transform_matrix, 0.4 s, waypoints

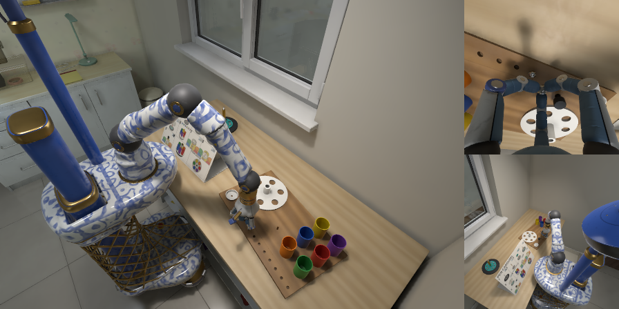R 302 -410 803, 0 0 -100, 29 96 1, 11, tips 0 -12 132, 13 6 132, -12 7 132. Base. Camera -58 -769 1675, 45 56 -70, 78 -62 0
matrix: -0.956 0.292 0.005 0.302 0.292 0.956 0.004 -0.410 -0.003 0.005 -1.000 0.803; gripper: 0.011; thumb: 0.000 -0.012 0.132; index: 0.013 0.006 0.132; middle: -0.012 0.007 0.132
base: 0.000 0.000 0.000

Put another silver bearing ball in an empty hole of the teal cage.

matrix: -0.956 0.292 0.005 0.302 0.292 0.956 0.002 -0.410 -0.004 0.004 -1.000 0.804; gripper: 0.000; thumb: 0.000 -0.007 0.128; index: 0.003 0.002 0.126; middle: -0.003 0.002 0.126
base: 0.001 0.079 0.002
